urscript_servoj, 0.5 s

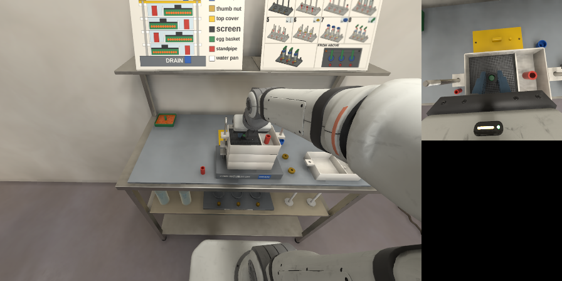R joints -7 -15 130 -4 36 8, 453 36 190, 50 1 -87, 2 -100 0, 25. Torso joints 386. Base. Head 1 43. Camera 6 152 572, 73 2 -68, 2 -100 0
servoj([-0.1157, -0.2665, 2.2636, -0.0771, 0.6225, 0.1463])
rq_move(197)
set_torso([0.386])
set_base([0.000, 0.000, 0.0000])
set_head([0.0249, 0.7521])

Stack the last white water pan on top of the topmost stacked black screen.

servoj([-0.1162, -0.2681, 2.2655, -0.0776, 0.6220, 0.1471])
rq_move(162)
set_base([0.000, 0.000, -0.0001])
